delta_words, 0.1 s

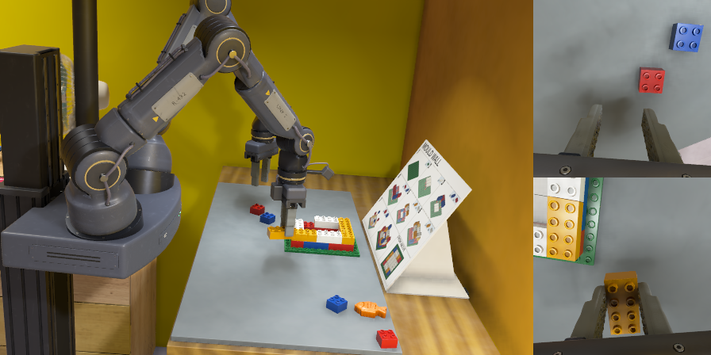R 89 571 1334, -1 100 -1, 23 -1 -97, 31. L 19 566 1670, 0 100 0, -55 0 -84, 41. Base. Camera 666, 2 32 95, 100 -7 0

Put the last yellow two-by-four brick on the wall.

R right 18 away 48 cw 4 close 13 L right 0 tipaway 0 B500500500
